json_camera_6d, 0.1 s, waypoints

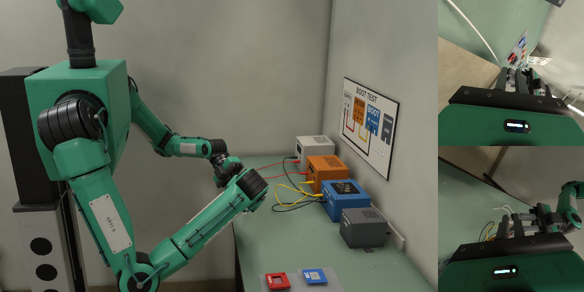R 65 171 1232, -11 31 94, -76 -64 13, 11. L 70 158 1254, 42 71 -57, 48 -70 -52, 18. Base. Camera 1530, -2 -94 -34
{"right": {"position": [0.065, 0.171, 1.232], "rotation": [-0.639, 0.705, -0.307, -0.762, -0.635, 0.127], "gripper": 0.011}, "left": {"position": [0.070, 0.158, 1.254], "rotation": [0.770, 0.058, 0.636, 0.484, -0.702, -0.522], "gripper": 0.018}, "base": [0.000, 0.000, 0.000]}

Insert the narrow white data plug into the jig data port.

{"right": {"position": [0.065, 0.171, 1.232], "rotation": [-0.638, 0.706, -0.308, -0.763, -0.633, 0.130], "gripper": 0.000}, "left": {"position": [0.068, 0.157, 1.253], "rotation": [0.775, 0.071, 0.628, 0.488, -0.698, -0.524], "gripper": 0.024}, "base": [0.000, 0.000, 0.000]}
